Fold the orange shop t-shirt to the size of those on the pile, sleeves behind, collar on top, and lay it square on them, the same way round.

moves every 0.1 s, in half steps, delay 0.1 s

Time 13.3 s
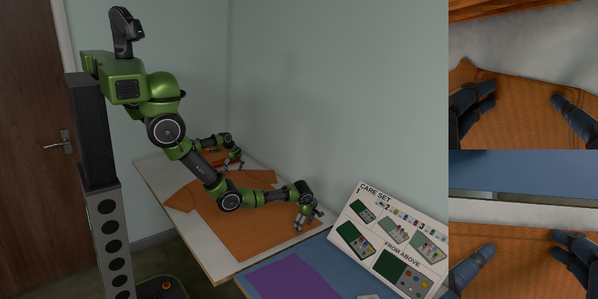C525 R602723524500600500425500434066t500458645i512541646m488541646e508656485 L521723657500600500595500530065t500542645i512459646m488459646e440656596

Rt500500501 Lt500501501
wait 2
Rt500508500i500492500m500492500 Lt500491500i500508500m500508500
Rt500512500i500488500m500488500 Lt500488500i500512500m500512500
Li500512500m500512500
Rt500512500i500488500m500488500 Lt500488500i500512500m500512500
Rt500502500i500499500m500499500 Lt500498500i500501500m500501500
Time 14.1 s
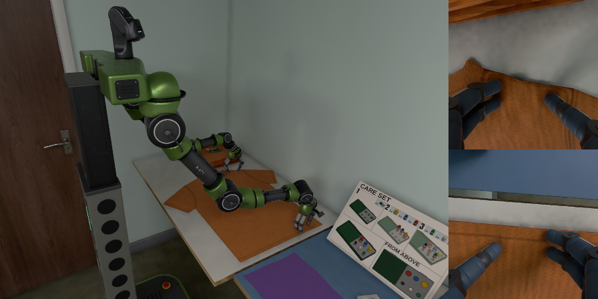C525 R602723524500600500425500434050t500467646i512533647m488533647e508656485 L521723658500600500595500530049t500533646i512467646m488467646e439656596

Rt500513496i500491498m500490498 Lt500487496i500509498m500509498
Rt500524491i500482495m500481495 Lt500477491i500517495m500518495
Rt500531487i500476493m500475492 Lt500470487i500524493m500524493
R499504498i500479494m500479494 Lt500477490i500520494m500520494
Rt500511496i500488497m500488497 L499500498t500489496i500512497m500512497
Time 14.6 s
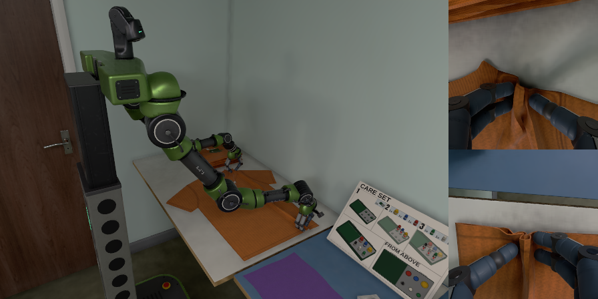C525 R602723524500600500425500434018t500485641i512520644m488520644e508656485 L521723658500600500595500530018t500515641i512481644m488480644e439656596

Rt500502502i500494500m500495500 Lt500497502i500506500m500505501
Rt500498504i500499502m500500502 Lt500501504i500502501m500501502
Rt500496504i500500502m500501502 Lt500503504i500500502m500499502
Rt500496503i500501501 Lt500503503
Rt500496502i500502501m500502501 Lt500502502i500499501m500498501
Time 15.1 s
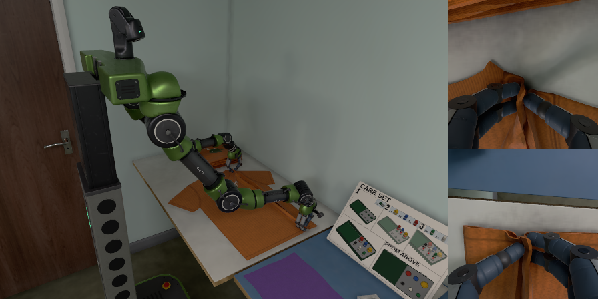C525 R602723524500600500425500434003t500492641i512512644m488512644e508656485 L521723657500600500595500530005t500510642i512487644m488488644e439656596

Rt500497502m500502501 Lt500502501i500499501m500498501
Rt500497502i500503502m500503502 Lt500502501i500498501
Rt500497502i500503502 Lt500502501m500497501
Rt500497502i500503502m500503502 Lt500502501i500498501
Lt500502501
Li500498501m500498501
R497504500 Lt500502501
Rt500504499i500497500m500498500 Lt500497499i500502500m500502500
Rt500513494i500490496m500490496 Lt500488495i500509497m500509497
Rt500522488i500483493m500483492 Lt500478489i500516493m500517494
